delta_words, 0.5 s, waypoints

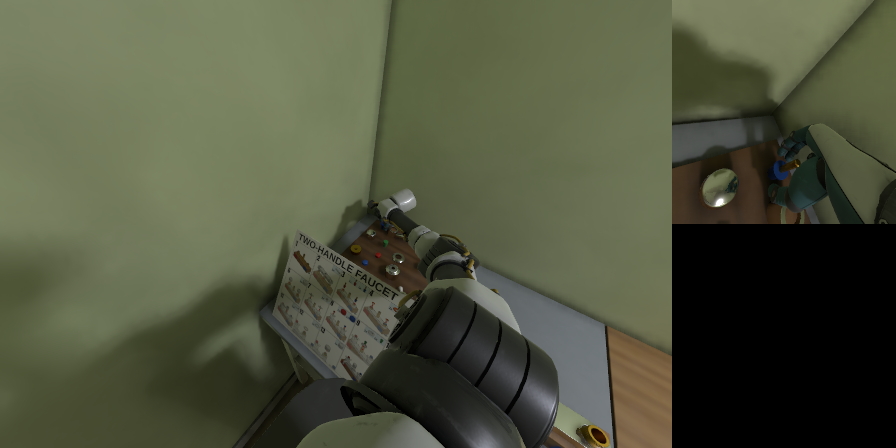R 208 650 719, -1 100 0, -2 0 100, 41, tips 15 19 125, 24 74 126, 7 74 125, -10 41 66, -21 39 60. Base. Head -48 42. Camera 689, 0 67 74, 100 0 0

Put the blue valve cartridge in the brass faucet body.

R right 0 close 21t501512499i500489499m500492499r500500499l500500499 B500500500 E501500
